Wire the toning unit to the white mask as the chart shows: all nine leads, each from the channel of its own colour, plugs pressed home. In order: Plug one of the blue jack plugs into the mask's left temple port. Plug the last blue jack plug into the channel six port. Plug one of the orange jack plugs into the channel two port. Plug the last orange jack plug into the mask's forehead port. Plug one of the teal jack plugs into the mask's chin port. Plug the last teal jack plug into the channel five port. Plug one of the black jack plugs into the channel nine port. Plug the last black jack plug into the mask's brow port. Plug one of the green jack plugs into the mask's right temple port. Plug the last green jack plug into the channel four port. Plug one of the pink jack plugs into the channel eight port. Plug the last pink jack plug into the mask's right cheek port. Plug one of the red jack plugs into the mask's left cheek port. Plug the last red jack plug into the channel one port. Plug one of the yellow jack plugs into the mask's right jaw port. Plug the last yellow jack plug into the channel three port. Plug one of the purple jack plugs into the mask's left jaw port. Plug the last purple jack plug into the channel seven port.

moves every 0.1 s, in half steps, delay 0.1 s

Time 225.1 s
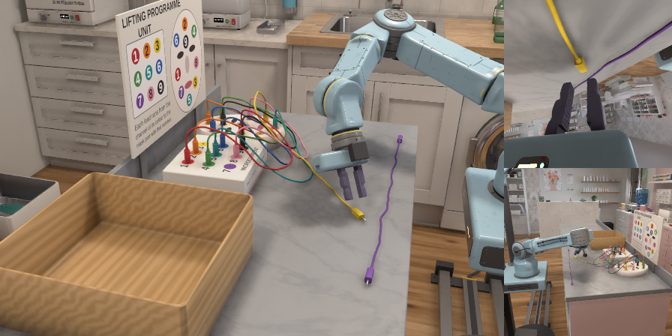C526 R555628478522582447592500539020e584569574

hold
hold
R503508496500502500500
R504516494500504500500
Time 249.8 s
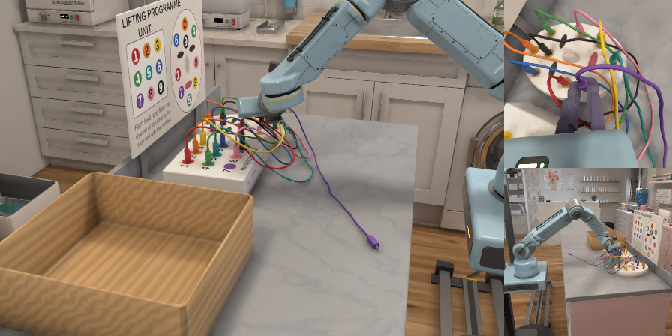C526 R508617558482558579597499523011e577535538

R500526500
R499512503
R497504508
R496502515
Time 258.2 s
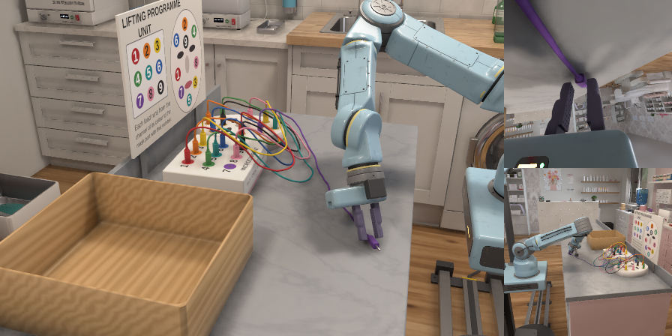C526 R559635452516582445596500527020e571558551

R499504498
R497502499500500500480
hold
hold
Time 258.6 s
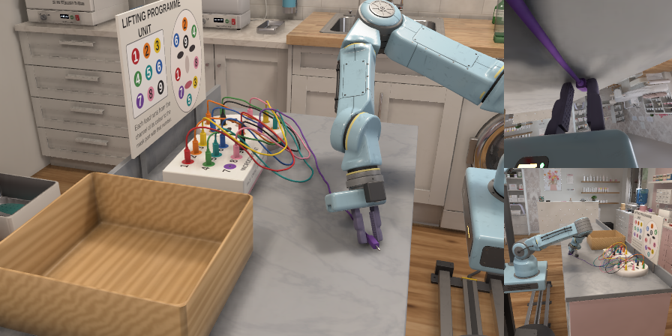C526 R558636452516582445596500527015e570558551

hold
R498498501
R498490505503500501500
R494478510505500502500
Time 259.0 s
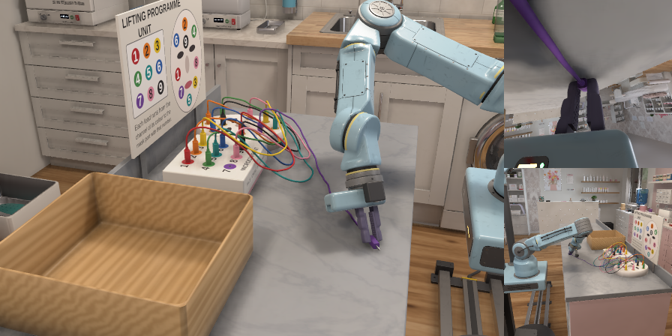C526 R558636452516582445596500527011e571557551

R484462517513502505500
R472444525523502506500
R460432531533500508500e528420466
R444422536538500510500e531418454
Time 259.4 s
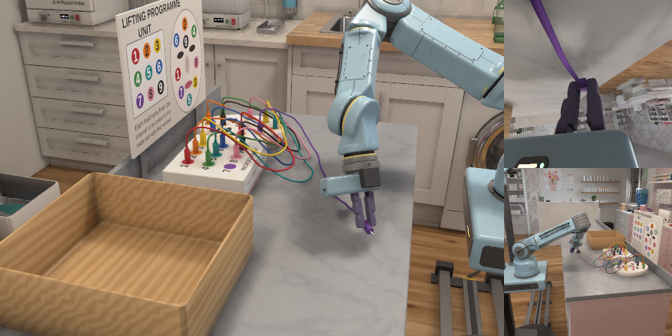C526 R554626456512589456596500526011e576544547

R434422537538502510500e529422446
R432426538538502510500e525430438
R428428540541502511500e519440430
R426432541544500512500e513452427
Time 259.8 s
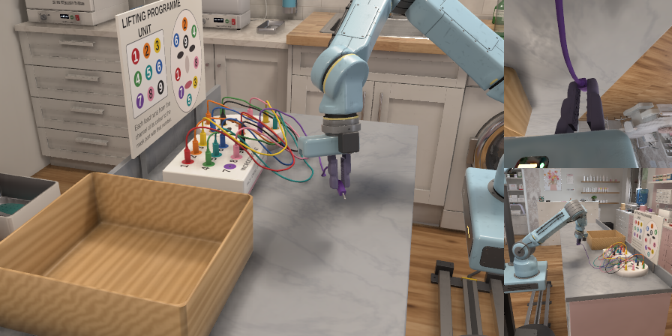C526 R539610465504598483597500525011e581529534

R422436541544500512500e505464424
R417440543546502511500e497476421
R415448544546502513500
R411454546546500513500
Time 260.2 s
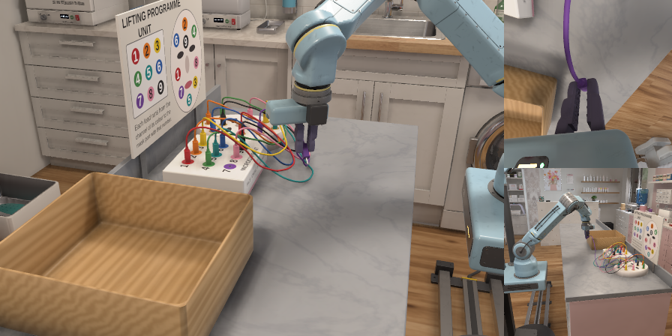C526 R522596474496599515597500524011e581523518

R410462549548500512500
R410472549551502513500
R418482543551502513500
R429490537551500513500
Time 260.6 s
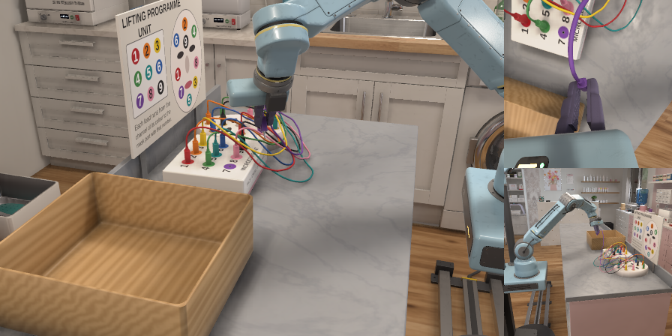C526 R503589484488587549597500523011e575528501

R449508532551500513500e470540444
R467522523548500512500
R483526515538500508500
R495520507523500506500
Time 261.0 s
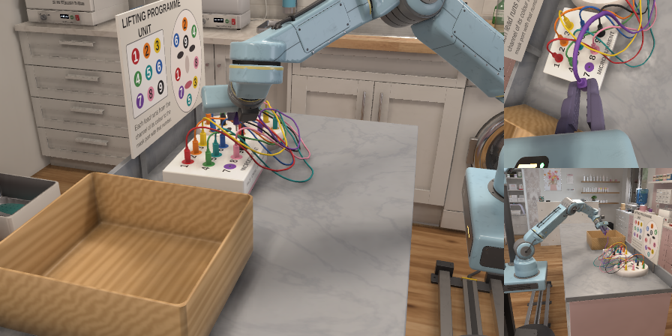C526 R493591490482564575597500523011e570535491

R498510505513500503500
hold
hold
hold
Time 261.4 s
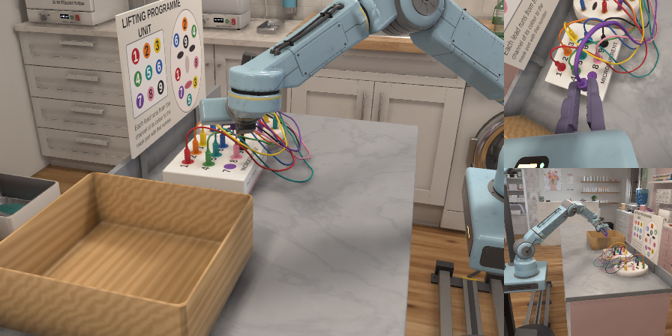C526 R493592491481557580597500523011e569536489

R495502521
R489502541
R486506554499500498500
R486512549
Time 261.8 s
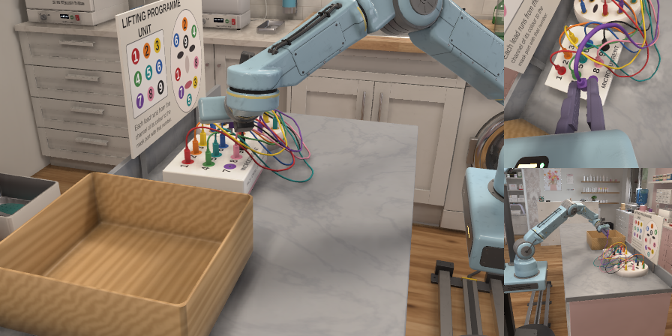C526 R492593497482557580597500523011e569536493

R490528534
R496542515502500499500
R498558505e481528512
R501568502
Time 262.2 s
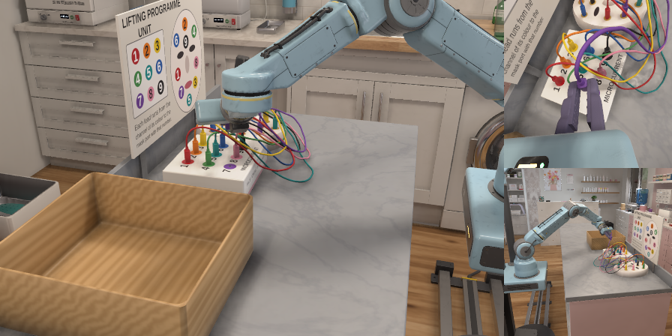C526 R490600503482557580597499523011e566540497

R501566502
R502556499
R500542500
R500526500
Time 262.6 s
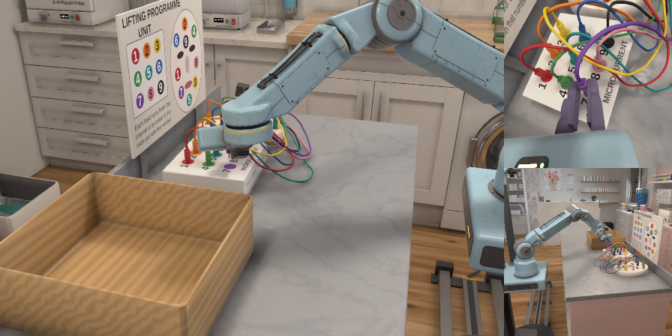C526 R490613503482557580597499523011e563546497

R500518500
R500514500
R500512500
R497512499
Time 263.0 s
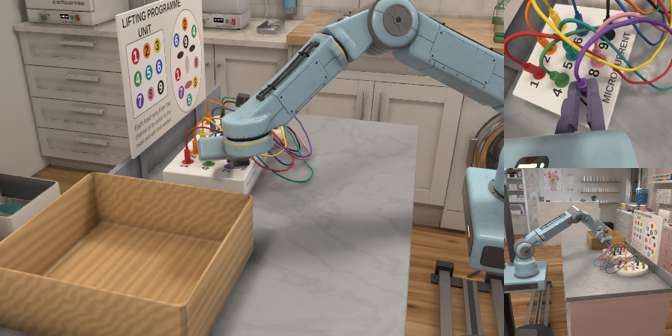C526 R490617503482557580597499523011e562547497

R497510499
hold
hold
R498510501
R498516501
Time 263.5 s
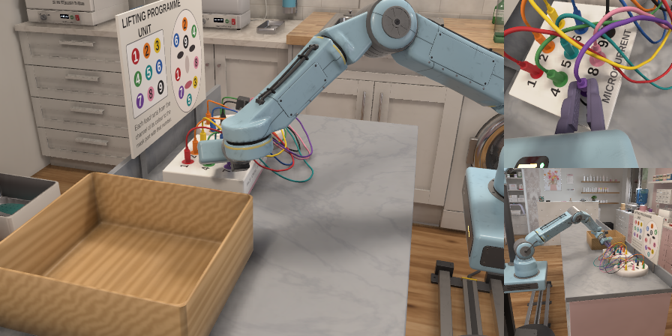C526 R490618503482557580597499522011e561548497

R497520499
R497524499
R497526499
R498528501
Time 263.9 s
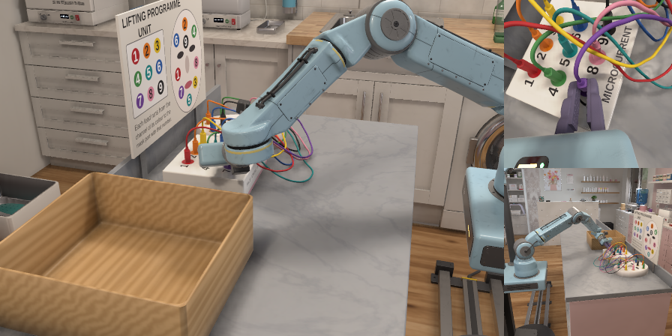C526 R490619503482556581597499522011e561549496

R498530501
hold
R497528499496498496500
hold
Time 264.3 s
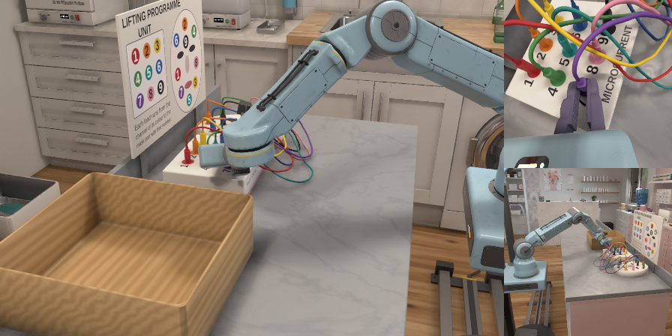C526 R490620503481556581597500522011e561549496

hold
hold
R500512500e497504513
R502500499
R502498499
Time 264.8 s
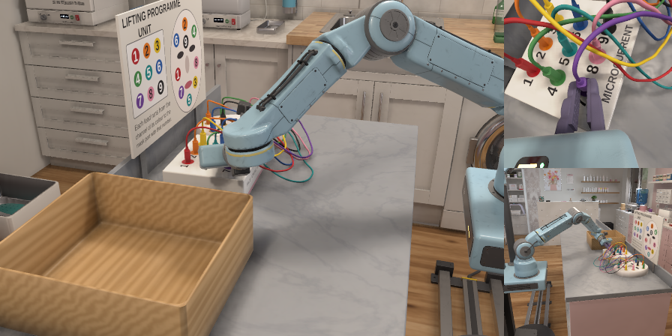C526 R490620503482557580597499523011e561549497

hold
hold
R502500499500500500510
R504502498500500500509
hold
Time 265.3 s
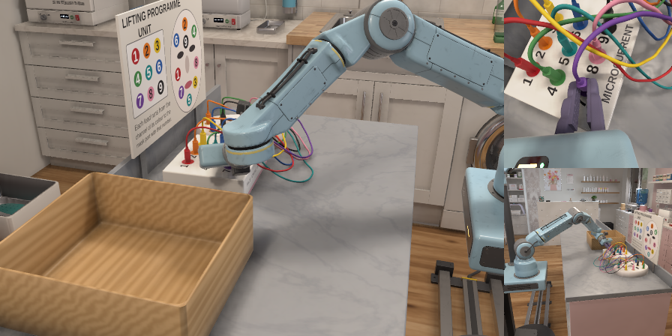C526 R491620503481557580597499523013e561549498

R504500498
R504494494
R505488488
R505484482500498500500
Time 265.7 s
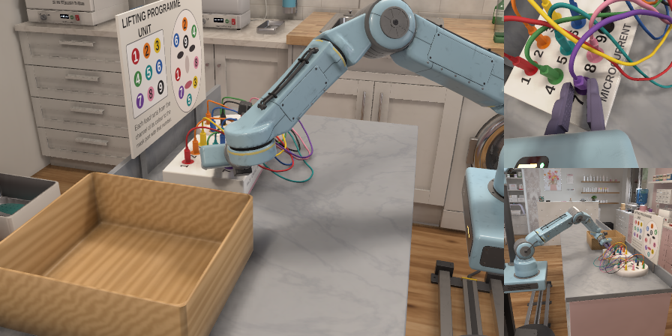C526 R491619502482557580597499523020e562548497

R506480477502496499500
R512464465503490501500
R520444459505482502500
R536420482506480504500e548426507
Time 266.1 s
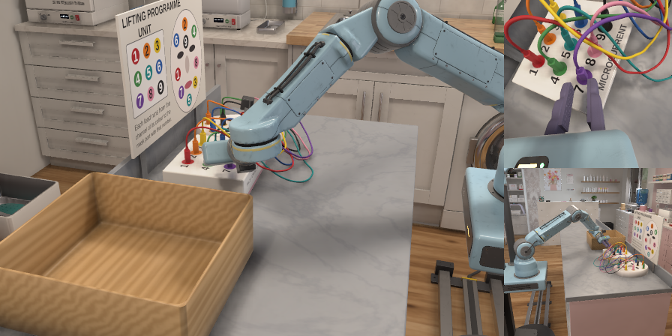C526 R493613496477556579596499529020e566541494

R549406514506478504500e565408532
R558412554506478504500e578404553
R560428575508478503500e585410563
R560444591506480504500e586420565
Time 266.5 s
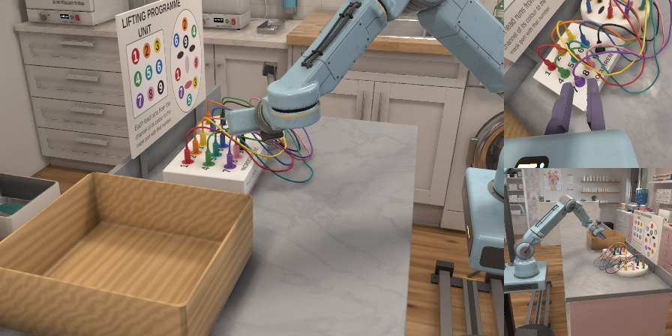C526 R504594502462551577589500545020e582521504

R562454599506478504500e593428561
R565468604506478504500e595438556
R561480601506478504500e589450545
R558488594504480504500e582460535
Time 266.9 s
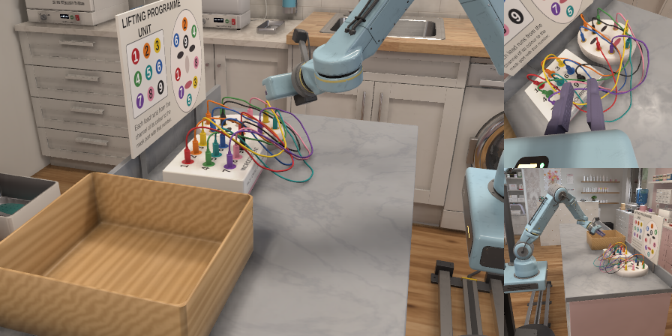C526 R518585523448546572581500559020e602507516

R551494580504482504500e569470526
R541498565504486503500
R532500551
R519500533501498502500
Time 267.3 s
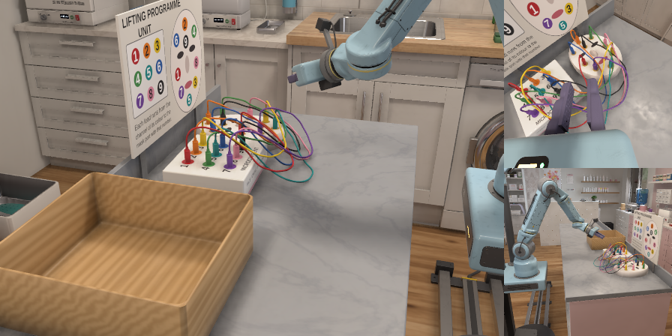C526 R528584539438543566573500568020e614502520

R511500522
R505500511
hold
hold
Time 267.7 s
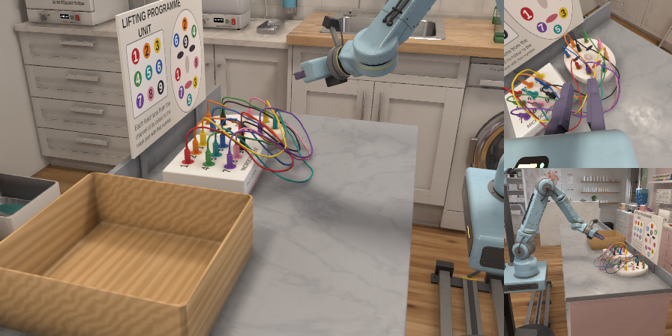C526 R531584543438542566573500569020e616501520

hold
hold
hold
hold
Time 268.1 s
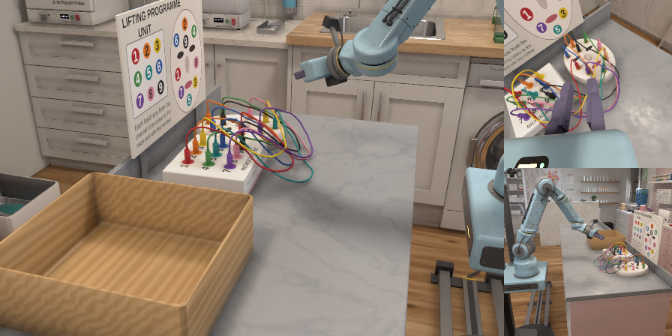C526 R531584543438542566573500569020e616501520

hold
hold
hold
hold
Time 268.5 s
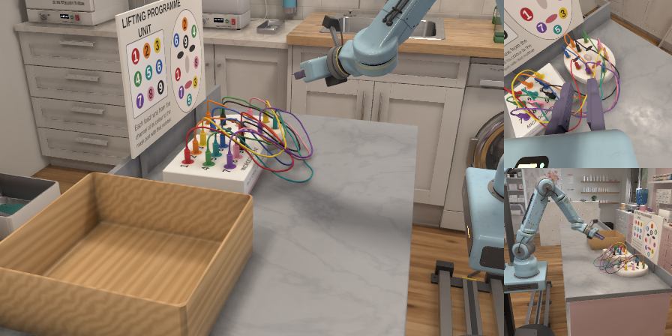C526 R531584543438542566573500569020e616501520

done
